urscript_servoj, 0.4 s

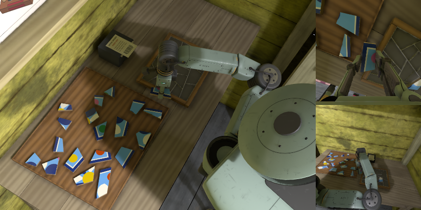R joints 79 101 -74 120 -73 98 2, 606 -121 72, 0 0 -100, 66 -75 0, 37. Torso joints 562. Base. Camera 172 477 1267, 29 -39 -87, -70 -71 9
servoj([1.3871, 1.7568, -1.2936, 2.0920, -1.2678, 1.7074, 0.0291])
rq_move(177)
set_torso([0.562])
set_base([0.000, 0.000, 0.0000])

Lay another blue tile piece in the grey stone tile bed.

servoj([1.5560, 1.7591, -1.2854, 2.1181, -1.2619, 1.7093, -0.7797])
rq_move(189)
